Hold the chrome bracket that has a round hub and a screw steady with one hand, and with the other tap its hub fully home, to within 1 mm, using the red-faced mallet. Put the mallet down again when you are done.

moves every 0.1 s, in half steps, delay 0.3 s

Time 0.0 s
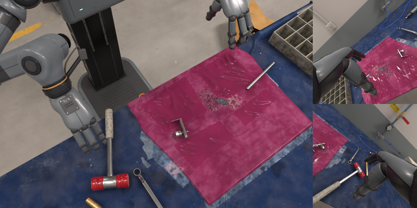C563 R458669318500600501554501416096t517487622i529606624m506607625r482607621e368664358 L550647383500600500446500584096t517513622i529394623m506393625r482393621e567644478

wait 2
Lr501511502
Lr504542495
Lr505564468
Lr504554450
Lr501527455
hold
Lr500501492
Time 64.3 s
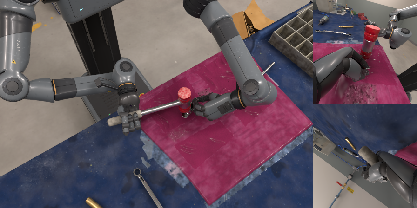C563 R482689323515447417512585448000t524558611i525542566m506535564r487533562e393678355 L539707357456571555570489570000t517460622i524447624m506447624r486457556e538655422

R450288497510500425500t502511493i500499494m500507503r500505500e507462485
R482420497504500468500i500499493m500506501
R521580496498500524500i500500493m500503498r500503496
R553718498491502574500t502512492m500499495r500502494
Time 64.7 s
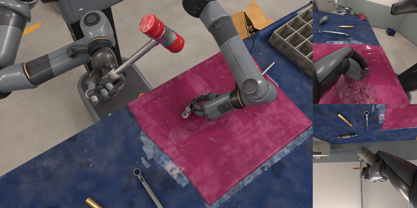C563 R467629321480457412566561456000t524557612i525543566m506541567r487536563e386665351 L539706357456571555570489570000t517460622i524446624m506447624r486457556e538655421

R567792500488502599500
R570804505489500606500t500502501i500499498m500494497r500501495
R548702507493498572500t500505498i500498496m500493496r500502494
R492466501504498487500t501508495i500497494m500493496r500501493e489486494
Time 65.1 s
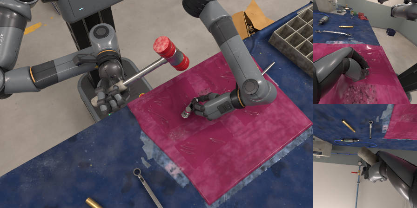C563 R474656321494450414544576453000t524559610i525543566m506544566r487537563e386668352 L539706357456571555570489570000t517460622i524446624m506447624r486457556e538654421

R448276493515498419500i500498494m500495495r500501492e447436478
R430194493515498395500t502510493i500499493m500499496r500501492e453424477
R429204497515500397500t502511492i500500492m500503497
R455312500509500430500
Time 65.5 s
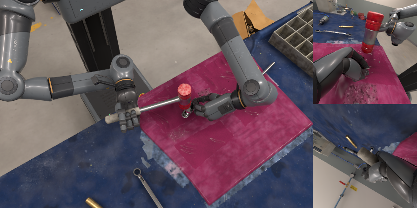C563 R479674321506447415526583450000t523557612i525542566m506537565r487536562e391676354 L540707357456571555570489570000t517460622i524447624m506447624r486457556e538654421

R490448498504500478500
R529610495495502536500t500504499i500499497m500506502r500504499
R556738496489502579500t501507497i500499496m500507503
R567798500487500601500t502510494i500499495r500505500
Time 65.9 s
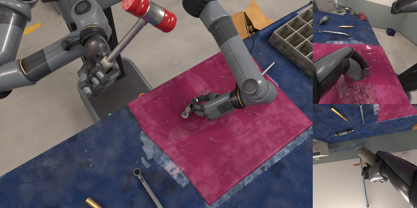C563 R466625321478460411570557457000t524559610i525542566m506537564r487535561e387663350 L539706357456571555570489570000t517460622i524446624m506447624r486457556e538654421

R570804505489498606500t502513491i500499493m500506500e557570521
R542686506494498566500i500500493m500502498r500503496
R494480501503500492500t503514490m500499495r500502494 Li499511496m500520487
R474392499509500463500t500502501i500499498m500494496r500501493
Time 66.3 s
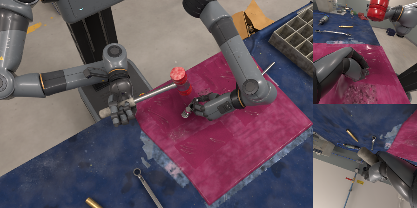C563 R479676321507447415525583450000t524558611i525542566m506543567r487537563e388672353 L539706357456571555570489570000t517460622i524447624m506447624r486457556e538655422

R482424499505498474500t501504499i500498496m500493497r500501492
Rt501506497i500497495m500493497r500501492
R500498498t502509494i500498494m500494496r500501492
Rt502510493i500499493m500498495r500501492
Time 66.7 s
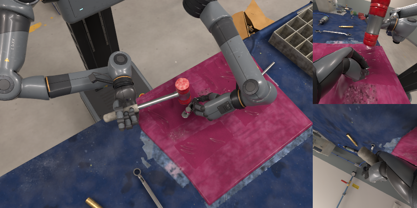C563 R479676322508447416524583450000t523558611i525543566m506542566r487536562e390675354 L539706357456571555570489570000t517460622i524446624m506447623r486457556e538655421

Rt503511492i500500492m500502496
R502498500504500489500
R511498504509500475500t501503501i500500498m500506502r500503498
R519498510510498465500t501506498i500499496m500507503r500504498
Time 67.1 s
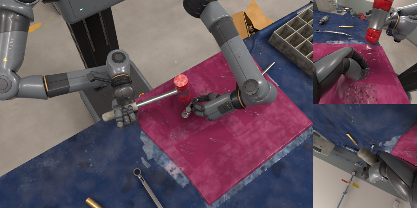C563 R479676322509447416524583450000t523558611i525542566m506535564r487535561e389674354 L539706357456571555570489570000t517460622i524447624m506447623r486457556e538655422

R522500512511496463500t502509495i500499495r500504498
R526504515511496463500t503511493i500499493m500506502
R529510520511496461500t503512492i500500492m500504498r500502495e525520509
R531514522511496461500t503512492m500501496r500501493
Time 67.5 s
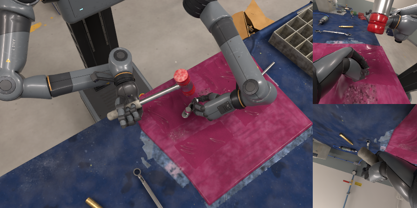C563 R481676323501450414537581453000t523556613i525542567m506539566r487536563e391677355 L539706357456571555570489570000t517460622i524447624m506447623r486457556e538655421

R534516523511496463500
R536518523511496463500t501502500i500499497m500494497r500501496
R538522523511496463500t501505498i500498496m500493497r500502495
R540526526513496464500t502508495i500498495m500493497r500502494
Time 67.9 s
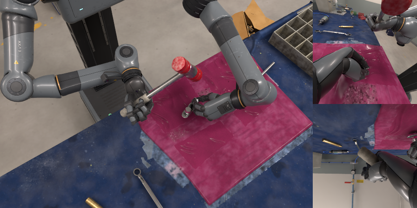C563 R487679328490458410561569461000t524558611i525543566m506544566r487536562e396681357 L539706357456571555570489570000t517460622i524447624m506447623r486457556e538654421

R544530528513494464500i500499493m500494495
R546532529511494463500t503511493m500498495r500501493
R545534531510496465500t503511492i500500492m500502496
R534526525509498473500
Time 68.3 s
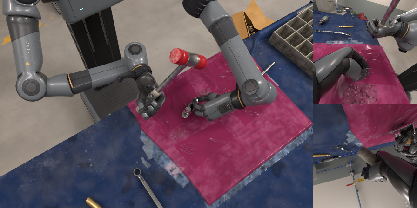C563 R496684333482468407578553467000t524557612i525542566m506537565r487536562e404688361 L539706357456571555570489570000t517460622i524447624m506447623r486457556e538654421

R516512511
R504502501503498496500t501504500i500499497m500507503r500503497
Rt502506497i500499496
Rt502509494i500498494m500507503
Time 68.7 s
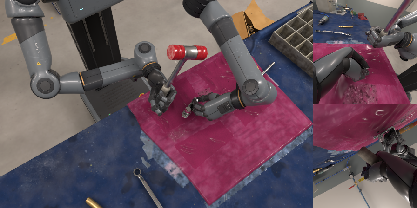C563 R504691339478477405588536471000t524559610i525543566m506536564r487535562e411693366 L539706357456571555570489570000t517460622i524447624m506447623r486457556e538654421

R475454481501500506500t503511492i500499493m500505500e480480478
R429372452496504520500t503512492i500500493m500503498r500502495e448448450
R397316432493506527500t503513491m500499495r500502493e428426440
R387302426491506529500e425414445
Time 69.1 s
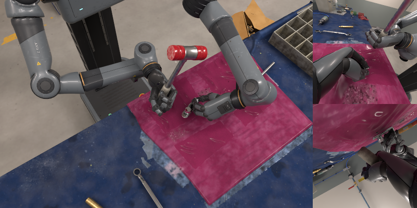C563 R504690339479477405588537471000t524558611i525542566m506543567r487536563e411693367 L539706357456571555570489570000t517460622i524447624m506447623r486457556e538654421

R389300429491508529500t501502501i500499497m500494497r500502496e425404454
R391298429491508529500t501504499i500499496m500493497r500503496e427398466
R418344446494506521500t502507496i500498494r500502495
R460424476498504510500t502510493m500495495
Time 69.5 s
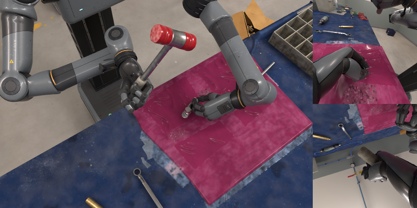C563 R482651324482466408577553465000t525559610i525543566m506543566r487536562e397679355 L539706357456571555570489570000t517460622i524447624m506447623r486457556e538655422

R509552496495502526500t502511493i500499493m500499496r500502493
R552692503486502563500t503512492i500500493m500503497r500501493
R570778507479502590500
R571796513478500600500
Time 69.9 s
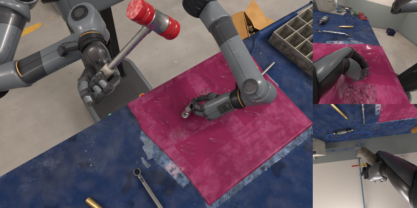C563 R468626315485458411567562459000t524558611i525542566m506536564r487536562e385662350 L539706357456571555570489570000t517460622i524446624m506447623r486457556e538655422

R558744515483498584500t501502501i500499498m500505501r500503497
R511542504500498512500t502505498i500499496m500506502e512508502
R461326491519498438500t502508495i500498495m500507503r500503497e454448483
R432222485525500407500t502510493i500499493m500505500r500503496e441426479
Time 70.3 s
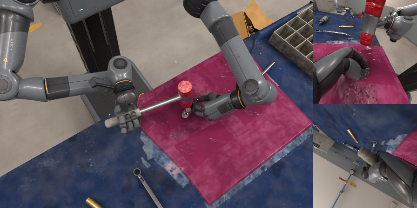C563 R484683318519445419514583447000t525558610i525542566m506537564r487536561e389674354 L539706357456571555570489570000t517460622i524447624m506447623r486457556e539655422

R425198486525500397500t502511493i500500493m500503498r500502495e469430480
R441266491519500418500t503512492m500499495r500501493
R474392497509498461500
R514548499497500514500t501502500i500499497m500495497r500502496
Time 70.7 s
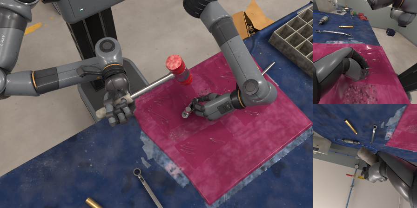C563 R474647315496451413550575456000t525558611i525542566m506544567r487536563e385669352 L539706357456571555570489570000t517460622i524447624m506447623r486457556e538655421

R550692503486502565500t502505498i500499496m500493497
R568778506479502594500t502508494i500498494
R571792511478500598500t502510493i500499493m500494496
R561746513481498584500t502511493i500500493m500499496
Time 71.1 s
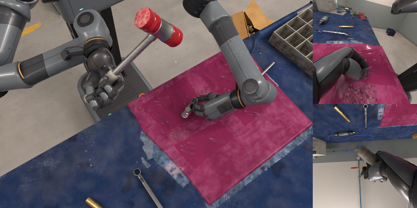C563 R472636315490455411559569458000t525557612i525542566m506542566r487535562e384663351 L539706357456571555570489570000t517460622i524447624m506447623r486457556e538655422

R511540504498498512500t503512492m500503497r500502495e512506502
R459324492519498438500e452446483
R432222485525500407500t502504500i500499497m500507503r500503496e441426479
R425198486525500397500t502506497i500498496m500507503r500502495e469428480
